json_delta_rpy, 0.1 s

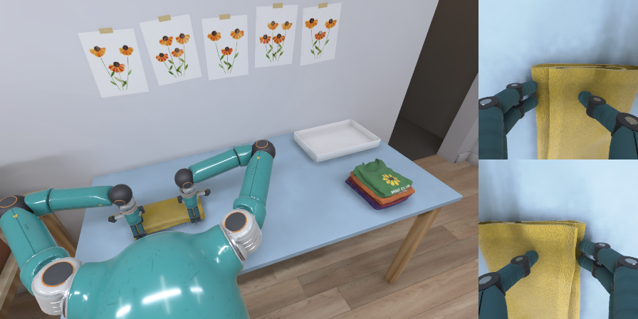R 422 -112 28, 20 0 -98, -98 -3 -20, 52, tips 0 -35 145, 12 34 146, -12 34 147. L 416 103 28, 20 -1 -98, 98 3 19, 53, tips 0 35 145, 12 -34 147, -12 -35 146. Base. Camera -340 -129 843, 77 -20 -60, -30 -95 -6

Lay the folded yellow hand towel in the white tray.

{"right": {"position": {"x": -2.3, "y": 0.2, "z": -0.9}, "rotation": {"roll": 0.2, "pitch": 0.5, "yaw": 0.1}}, "left": {"position": {"x": -2.2, "y": 0.0, "z": -1.1}}}
